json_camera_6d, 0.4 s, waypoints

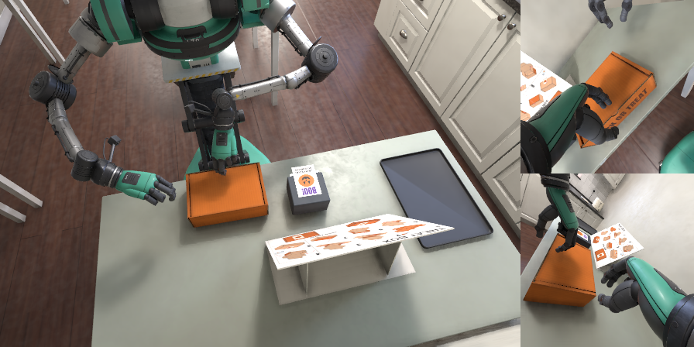R -274 64 859, 41 54 74, 89 -8 -44, 20, tips 15 29 125, 23 65 126, 6 64 125, -10 40 66, -21 39 60. L -124 -38 987, 5 45 89, 7 -89 44, 47, tips 15 -16 124, 24 -78 125, 7 -78 126, -10 -40 66, -21 -39 59. Base. Camera 927, -4 -52 -86
{"right": {"position": [-0.274, 0.064, 0.859], "rotation": [0.180, -0.840, 0.512, 0.893, -0.078, -0.442], "gripper": 0.020, "thumb": [0.015, 0.029, 0.125], "index": [0.023, 0.065, 0.126], "middle": [0.006, 0.064, 0.125], "ring": [-0.010, 0.040, 0.066], "little": [-0.021, 0.039, 0.060]}, "left": {"position": [-0.124, -0.038, 0.987], "rotation": [-0.996, -0.043, 0.074, 0.071, -0.893, 0.444], "gripper": 0.047, "thumb": [0.015, -0.016, 0.124], "index": [0.024, -0.078, 0.125], "middle": [0.007, -0.078, 0.126], "ring": [-0.010, -0.040, 0.066], "little": [-0.021, -0.039, 0.059]}, "base": [0.000, 0.000, 0.000]}

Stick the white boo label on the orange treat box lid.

{"right": {"position": [-0.274, 0.064, 0.860], "rotation": [0.180, -0.840, 0.512, 0.894, -0.077, -0.442], "gripper": 0.021, "thumb": [0.015, 0.029, 0.124], "index": [0.024, 0.065, 0.125], "middle": [0.006, 0.065, 0.125], "ring": [-0.010, 0.039, 0.066], "little": [-0.021, 0.039, 0.059]}, "left": {"position": [-0.090, -0.030, 0.930], "rotation": [-0.999, -0.017, 0.048, 0.043, -0.793, 0.607], "gripper": 0.052, "thumb": [0.015, -0.013, 0.124], "index": [0.024, -0.081, 0.125], "middle": [0.007, -0.080, 0.125], "ring": [-0.010, -0.040, 0.067], "little": [-0.021, -0.039, 0.059]}, "base": [0.000, 0.000, 0.000]}
